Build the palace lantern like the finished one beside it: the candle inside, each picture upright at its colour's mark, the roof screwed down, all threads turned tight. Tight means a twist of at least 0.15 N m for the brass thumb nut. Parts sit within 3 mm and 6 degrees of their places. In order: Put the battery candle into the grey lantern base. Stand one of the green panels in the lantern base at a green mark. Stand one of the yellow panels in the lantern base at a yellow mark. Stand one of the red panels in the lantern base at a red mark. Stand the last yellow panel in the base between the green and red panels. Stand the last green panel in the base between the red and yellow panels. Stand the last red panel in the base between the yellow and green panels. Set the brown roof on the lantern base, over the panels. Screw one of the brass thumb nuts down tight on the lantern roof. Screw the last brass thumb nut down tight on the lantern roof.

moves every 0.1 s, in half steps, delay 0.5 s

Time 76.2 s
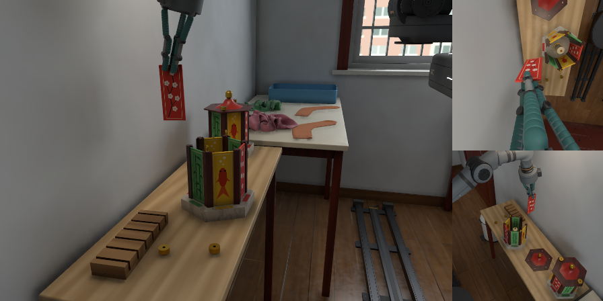C518 R463520478476597503588520544011e539452465

R518502497499464496500
R518502497500462498500
R518504499498462498500
R518504497498462498500
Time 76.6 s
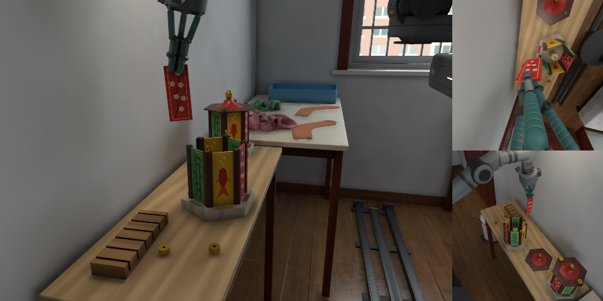C518 R467520477479598497572517567011e540452468

R516504500498464498500
R514506498498464500500
R514510498498462500500
R514512498496462501500
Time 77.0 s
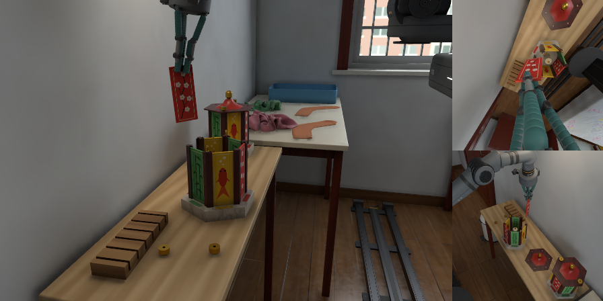C518 R471520477483598491551516584011e541451471

R512512498496464501500
R510514499496464503500
R506514497496462503500
R506516499496464503500
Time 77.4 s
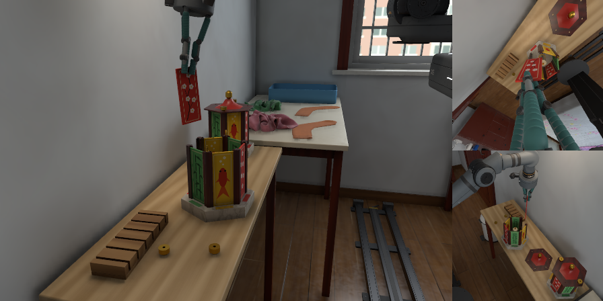C518 R474521477486598485525518595011e541452474

R502518500496470503500
R502518500496478503500
R502512500
hold
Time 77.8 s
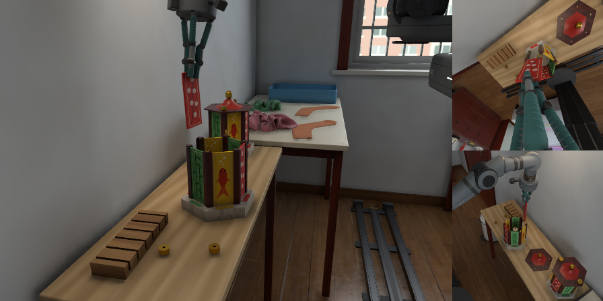C518 R476524476490597479498520598011e540456477

hold
hold
hold
hold
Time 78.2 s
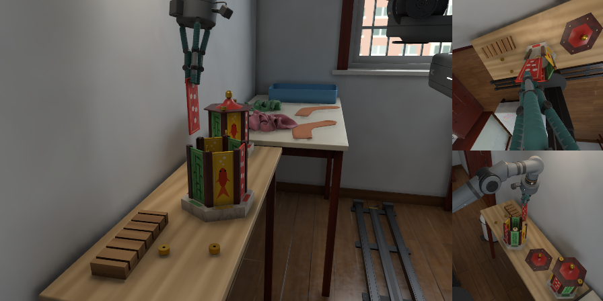C518 R477528476493597475478523595011e539459479

R500502500500498500500
R498506500
R498510500
R498512500
R500512500500498500500
